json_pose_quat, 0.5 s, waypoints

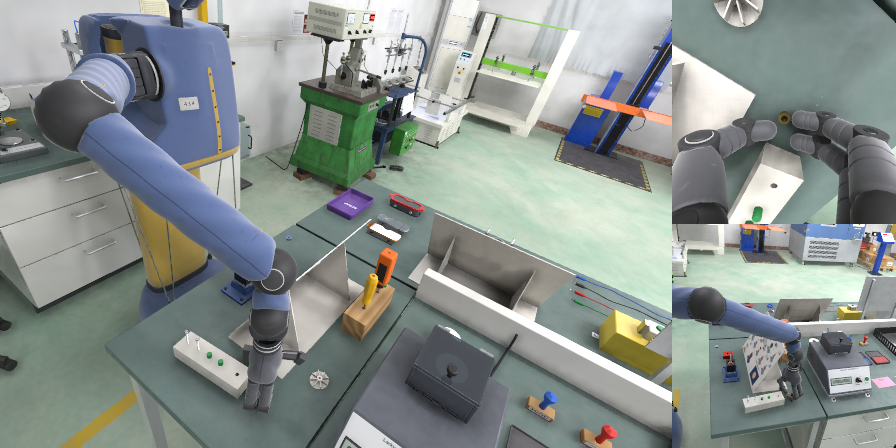R 917 -439 11, -1 0 -100, 51 -86 -1, 16, tips 0 -20 158, 15 18 160, -15 19 160. Base. Camera 1224 -785 826, -41 72 -57, 80 57 15
{"arm": {"position": [0.917, -0.439, 0.011], "rotation": [0.003, -0.964, -0.264, 0.007], "gripper": 0.016, "thumb": [0.000, -0.020, 0.158], "index": [0.015, 0.018, 0.160], "middle": [-0.015, 0.019, 0.160]}, "base": [0.000, 0.000, 0.000]}

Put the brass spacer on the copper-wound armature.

{"arm": {"position": [0.917, -0.440, 0.008], "rotation": [0.002, -0.965, -0.263, 0.005], "thumb": [0.000, -0.020, 0.159], "index": [0.015, 0.018, 0.161]}, "base": [0.000, 0.000, 0.001]}
